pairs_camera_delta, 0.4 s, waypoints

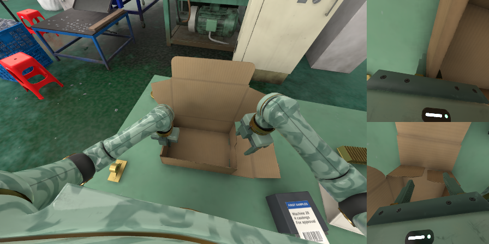R 231 80 540, -6 54 84, 19 83 -52, 73. L -74 101 647, 0 57 82, 99 13 -9, 9. Base. Head 11 54. Camera 609, 0 -58 -81

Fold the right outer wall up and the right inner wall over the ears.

R: position x=+80 y=+16 z=-6 rotation rx=+4.2 ry=-19.2 rz=-21.8 | L: position x=-1 y=+5 z=+5 rotation rx=-0.7 ry=+0.8 rz=-0.5 grip=-1 | base forward=+0 left=+0 turn_left=+0.0
